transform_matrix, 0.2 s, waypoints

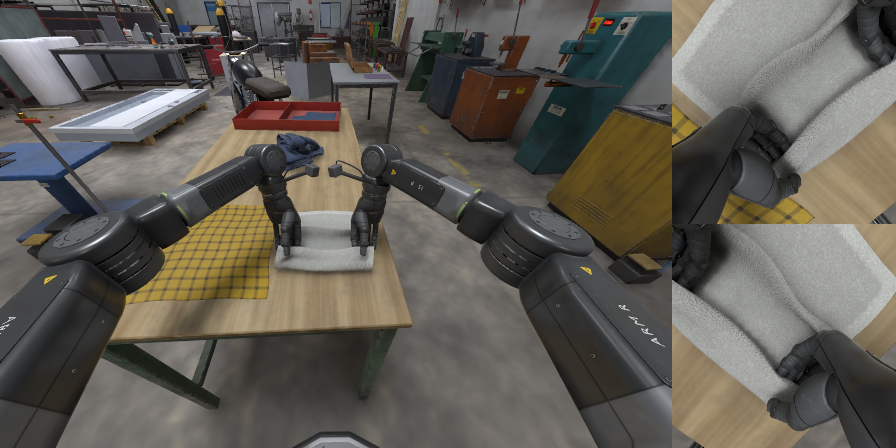R 542 -66 838, -78 4 -63, 62 17 -76, 26, tips 15 27 125, 21 66 126, 5 70 125, -13 69 122, -28 68 109. L 543 111 839, -78 -3 -63, -62 18 76, 25, tips 15 -28 124, 21 -66 126, 3 -70 126, -12 -69 122, -28 -68 109. Base. Camera 170 0 1267, 74 -1 -67, -1 -100 0
right matrix: -0.081 0.624 -0.778 0.542 0.984 0.173 0.036 -0.066 0.157 -0.762 -0.628 0.838; gripper: 0.026; thumb: 0.015 0.027 0.125; index: 0.021 0.066 0.126; middle: 0.005 0.070 0.125; ring: -0.013 0.069 0.122; little: -0.028 0.068 0.109
left matrix: -0.085 -0.621 -0.779 0.543 -0.984 0.176 -0.032 0.111 0.157 0.764 -0.626 0.839; gripper: 0.025; thumb: 0.015 -0.028 0.124; index: 0.021 -0.066 0.126; middle: 0.003 -0.070 0.126; ring: -0.012 -0.069 0.122; little: -0.028 -0.068 0.109
base: 0.000 0.000 0.000

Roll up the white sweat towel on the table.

right matrix: -0.095 0.693 -0.715 0.552 0.984 0.172 0.036 -0.066 0.148 -0.700 -0.698 0.850; thumb: 0.014 0.027 0.125; middle: 0.004 0.071 0.126; ring: -0.013 0.066 0.122; little: -0.028 0.069 0.109
left matrix: -0.101 -0.696 -0.711 0.553 -0.984 0.177 -0.033 0.111 0.149 0.696 -0.703 0.851; thumb: 0.015 -0.027 0.124; middle: 0.003 -0.071 0.126; ring: -0.012 -0.067 0.122; little: -0.027 -0.068 0.109
